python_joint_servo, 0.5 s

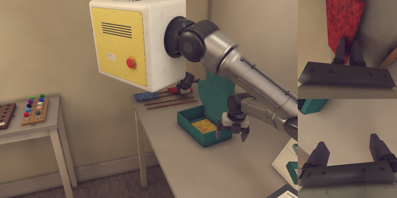R joints 9 64 -58 133 39 -67 24, 250 -251 922, 7 20 -98, 64 -76 -11, 94. L joints 58 22 -106 51 30 -65 32, 625 324 829, 40 59 -70, -39 -58 -71, 14. Torso joints 503. Base. Camera -615 -711 1565, 61 66 -44, 72 -69 -6
right.servo_j([0.151, 1.120, -1.006, 2.324, 0.684, -1.162, 0.426])
right.gripper.move(0.094)
left.servo_j([1.012, 0.376, -1.854, 0.883, 0.517, -1.135, 0.566])
left.gripper.move(0.014)
torso.move(0.503)
base.move(0.000, 0.000, 0.000)

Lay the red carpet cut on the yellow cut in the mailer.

right.servo_j([0.152, 1.121, -1.005, 2.327, 0.686, -1.165, 0.427])
left.servo_j([1.160, 0.528, -1.847, 1.168, 0.577, -1.277, 0.521])
left.gripper.move(0.000)
torso.move(0.501)
